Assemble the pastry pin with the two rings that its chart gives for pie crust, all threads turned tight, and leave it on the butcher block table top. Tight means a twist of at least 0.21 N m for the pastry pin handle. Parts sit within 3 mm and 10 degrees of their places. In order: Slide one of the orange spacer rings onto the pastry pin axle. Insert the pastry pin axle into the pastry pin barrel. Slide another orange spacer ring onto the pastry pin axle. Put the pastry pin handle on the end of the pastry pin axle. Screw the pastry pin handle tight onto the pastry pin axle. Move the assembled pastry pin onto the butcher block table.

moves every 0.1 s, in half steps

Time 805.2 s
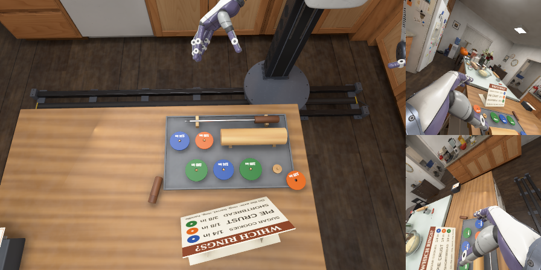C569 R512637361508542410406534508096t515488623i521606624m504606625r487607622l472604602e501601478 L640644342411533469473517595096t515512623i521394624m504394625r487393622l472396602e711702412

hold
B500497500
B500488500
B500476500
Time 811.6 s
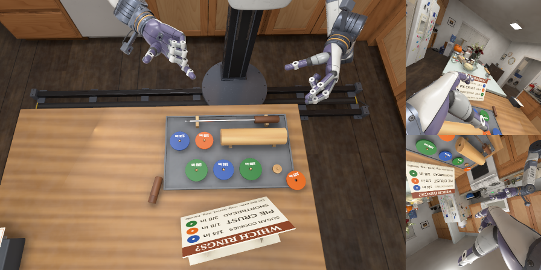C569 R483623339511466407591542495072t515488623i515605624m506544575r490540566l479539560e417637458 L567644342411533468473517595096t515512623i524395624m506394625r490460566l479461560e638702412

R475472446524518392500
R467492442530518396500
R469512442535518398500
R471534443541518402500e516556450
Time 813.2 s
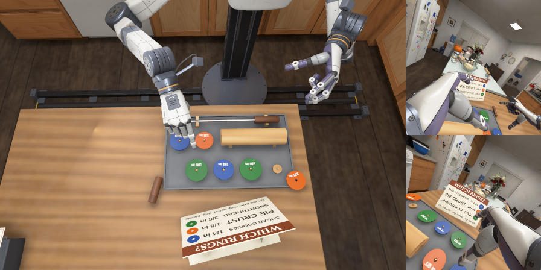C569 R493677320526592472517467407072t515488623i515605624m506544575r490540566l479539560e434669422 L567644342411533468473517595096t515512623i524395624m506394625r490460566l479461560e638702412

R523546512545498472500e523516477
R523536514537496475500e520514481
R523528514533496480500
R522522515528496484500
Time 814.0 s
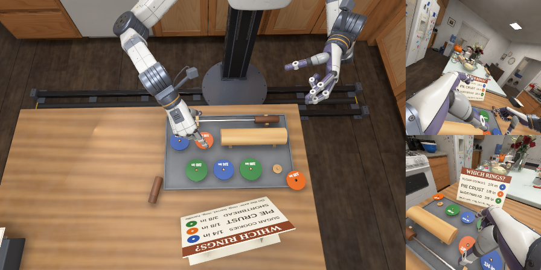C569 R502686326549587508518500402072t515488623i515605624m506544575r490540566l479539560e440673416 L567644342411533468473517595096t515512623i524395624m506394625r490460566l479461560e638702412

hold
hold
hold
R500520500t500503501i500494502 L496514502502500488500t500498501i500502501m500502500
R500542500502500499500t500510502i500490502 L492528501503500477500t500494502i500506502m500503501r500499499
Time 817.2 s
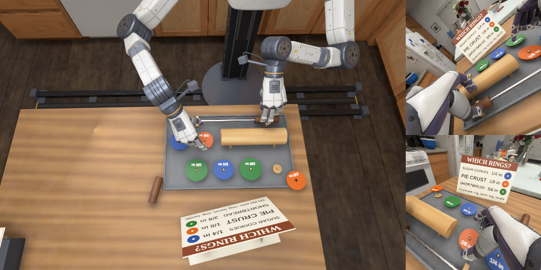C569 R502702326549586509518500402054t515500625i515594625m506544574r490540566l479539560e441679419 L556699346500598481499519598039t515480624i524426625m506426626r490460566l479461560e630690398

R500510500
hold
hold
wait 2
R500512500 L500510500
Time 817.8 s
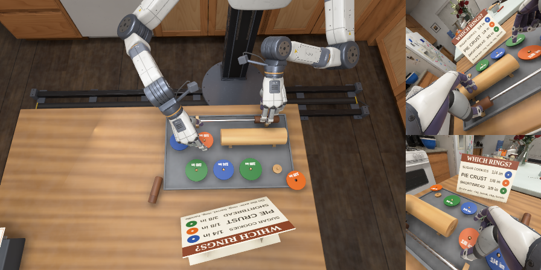C569 R502703326549586509518500402054t515500625i515594625m506544574r490540566l479539560e441679419 L556699346500598481499519598039t515480624i524426625m506426626r490460566l479461560e630690398

R500526500 L498520501
R500538500 L498530501
R500542500 L500534500
R501538502 L500536500e510510509
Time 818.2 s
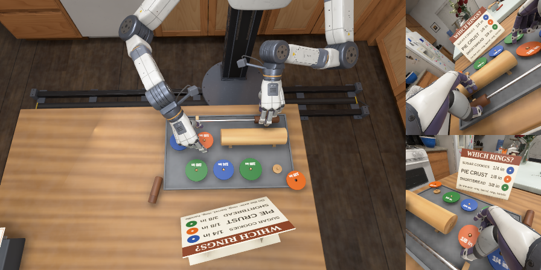C569 R502709326549586509518500402054t515500625i515594625m506544574r490540566l479539560e442682421 L556705346500598481499519598039t515480624i524426625m506426626r490460566l479461560e631692400

R500528500 L500536500
R500518500 L500530500
L500522500
R500502500 L500514500
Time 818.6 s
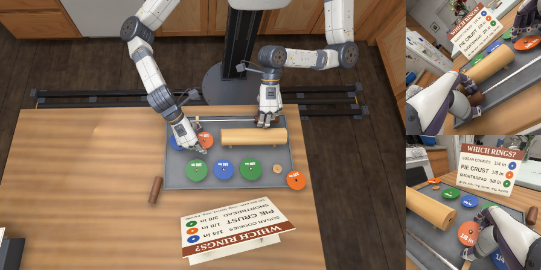C569 R502714326549586509518500402054t515500625i515594625m506544574r490540566l479539560e442683421 L556710346500598481499519598038t515480624i524426625m506428625r490460566l479461560e632694402

L501510497m501498500
Rt500499499
Lm501497500
Lm500496501
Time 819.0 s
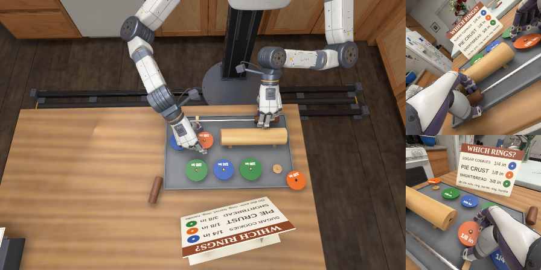C569 R502714326549586509518500402053t515501624i515594625m506544574r490540566l479539560e442683421 L556711346500598481499519598038t515480624i524426625m507429625r490460566l479461560e632694402

Rt500506500i500495500 Lt500495500i500505500m500503501
hold
Rt500507500i500495500 Lt500495500i500505500m500504500
Rt500506500i500495500 Lt500494500i500505500m500506500
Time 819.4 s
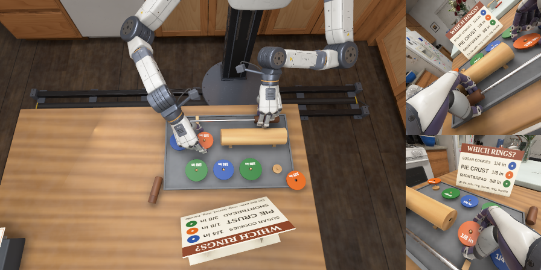C569 R502713326549586509518500402045t515507624i515589625m506544574r490540566l479539560e442683421 L556711346500598481499519598033t515479625i524431625m506431626r490460566l479461560e632694402

Rt500505500i500495500 Lt500493500i500505500m500501500
Rt500505500i500495500 Lt500492500i500501500
Rt500501500i500499500 Lt500491499i500499500
Rt500507500i500493500m500500499r500500499l500500499 Lt500489499
Rt501514499i501486499m500500497r500500497l501500497 Lt500488499
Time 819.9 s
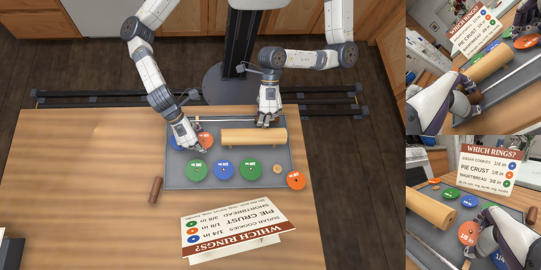C569 R502713326549586509518500402040t515509624i515586625m506544574r490540566l479539559e442683421 L556711346500598482499518598032t514478626i524431626m507431626r490460566l479461560e632694402

Rt501518499i501482499
Rm500500497r500500497 Lt501487498
Rt500519498i501482499m500500497r500500497l501500497 Lt501486498
Rm500500497
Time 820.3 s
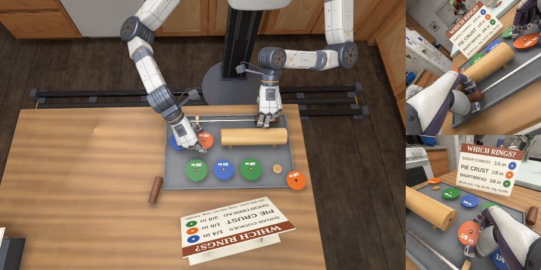C569 R502714326549586509518500402039t515510624i515585625m506544570r491540562l479539556e442683421 L556712346500598482499518598025t515470625i524431626m507431626r490460566l479461560e632694402

Rm500500497r500500497 Lt501484495i499509498m499509497r500500499l500500499
Rm500500497r500500497l500500498 Lt503471488i498516495m499515494r500500497l501500497
Lt505460480i497522492m499521490
Rt501518498i501481498m500500497r499501497l500501498 Lm499520491r500500497
Lt505461481r500500497l501500497
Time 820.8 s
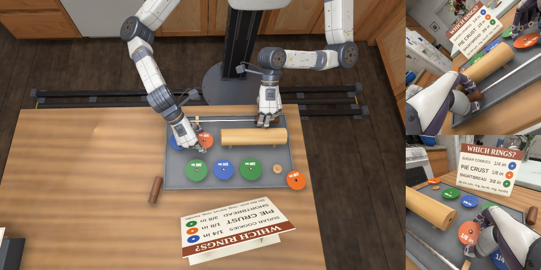C569 R502713326549586509518500402039t515511624i515585625m506544565r490540558l479540553e442683421 L556712346500598481499519598021t515468625i523433625m506433625r491460563l479461557e632694402

Ri502481498m501500497
Rm500501498r500501499l500501499 Lr499500497
Lr499500497l500500498
R502498499 L500496500
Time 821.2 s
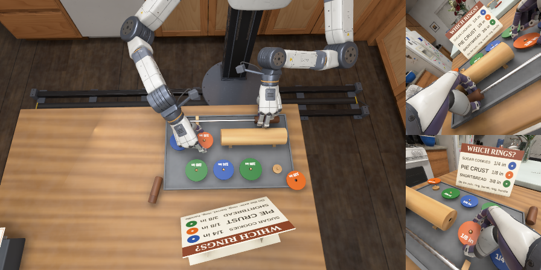C569 R502713326549586509518500402039t515511624i515585625m506545563r490541557l479541552e442683421 L556712346500598481500519598021t514468625i523433625m505433625r490460559l479461554e632694402

R502486499r500501499l500501499 L500482500r500499497l500499498
R500468500 L500468500
R497444499498502501500 L502458499498500505500
R495426498r499502499 L507458501497498512500r500499499l500499499
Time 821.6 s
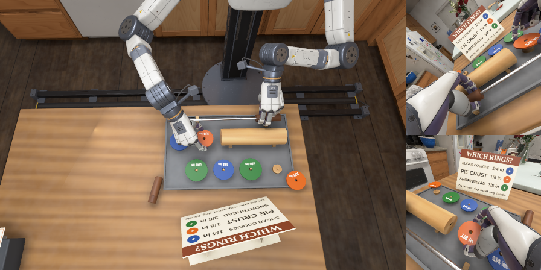C569 R501706326549587508517500401039t515511624i515585625m506545563r490542556l478542551e441682420 L556705346498598480499520598021t514468625i523433625m505433625r490459557l479460552e632693401

R495406493500502500500 L514466503495496519500
R492392491502504499500 L517476504494494527500
R491384489 L519484503494494531500i498520493r499499499l500499499e539516529
R489386489500504500500 L520488502493492535500e542520537
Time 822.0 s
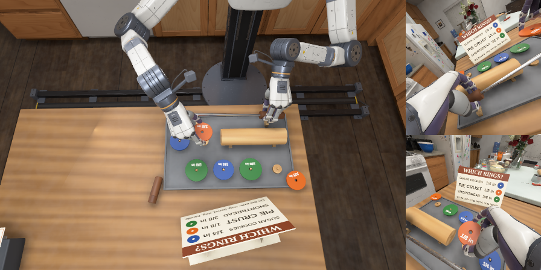C569 R500684324550586508515500401039t515511624i515585625m506545563r490543556l478542551e440674416 L559701346481595476491522597021t514468625i523433625m505433625r490458557l478459551e637695404

R489386489500504500500 L520490502492492538500e542524543
R489388489500504500500 L521492504490492539500
R492390491500504500500 L523494503490492539500
R496394491 L523496503491492539500
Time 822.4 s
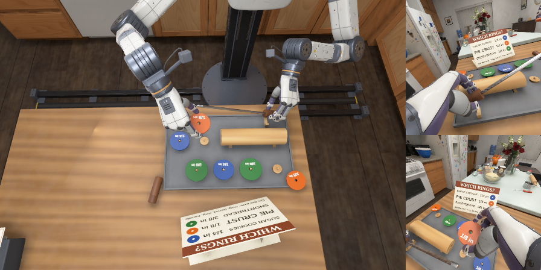C569 R498662322550586506512500401039t515511624i515585625m506545563r490543556l478542551e442665409 L562699346458585469479524595021t514468625i522433625m505433625r490458556l478458551e645700414

R502402495500502500500 L522496501492492538500
R506408499500504500500 L520496502490492539500
R514420503 L522496501490490539500
R519430505500504500500 L521496504490492539500e523522560
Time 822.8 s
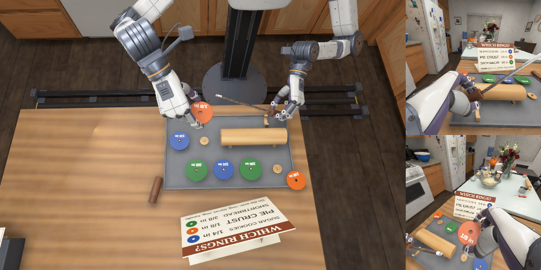C569 R500644322550586505510500400039t515511624i515585625m506545563r490543556l478542551e445656402 L566697346439569461467522592021t514468625i522433625m505433625r490458556l478458551e651706426

R527438508 L521496504490492539500e519520559
R533446510500502500500 L521498504492492538500e511522561
R539452514500502500500 L521498504493492540500e502526565
R542458517500504500500t502519498 L519498503490492539500e494528563
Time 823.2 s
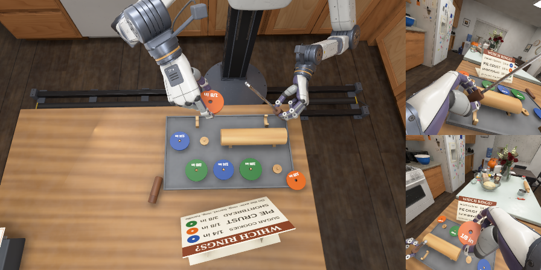C569 R506633324550586504508500400039t515511624i515585625m506545563r490543556l478542551e448650398 L569696347425548455457517589021t514468625i522433625m505433625r490458556l478458551e653710438

R545464520 L519498503490490539500e485528563
R550470520500502500500 L519498503490490539500
R555476522500502500500 L518498501492492538500t504462481i499520493r500499499
R559482525e518486486 L516500502492492538500
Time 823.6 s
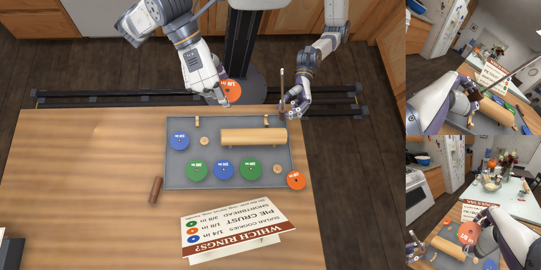C569 R517628328550586503506500400039t516511624i515585625m506545563r490543556l478542551e452647394 L573695347418524448448509585021t513468625i523433625m505432625r490457556l478458551e650716451

R563486525500502500500e520484485 L516502502492492536500
R564490527 L514506503492492532500
R569494529500502500500 L512510502494494527500
R570496531 L509516501495496519500
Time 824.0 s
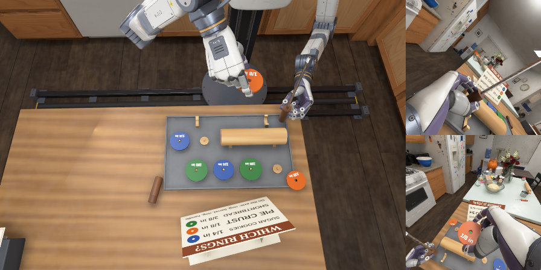C569 R530626333550587502504500400039t516511624i515585625m506545563r490543556l478542551e457644391 L575695347418504443443501582021t513468624i524433625m506432625r490457556l478458550e640720461

R572498530500502500500 L505524502498498512500
R570496531 L503528501498498505500
R570498531500502500500 L500526500t507462481
R570496531 L500520500
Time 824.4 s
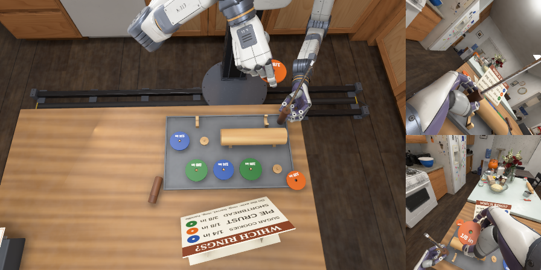C569 R544625340550587501503500400039t516511624i515585625m506545563r490543556l478542551e464643387 L576700347418500443443501582021t513468624i524433625m506432625r490457556l478458550e635722466

R569498529500502500500 L500512500
R569498529 L500512500
R558498523502502499500
R545498518
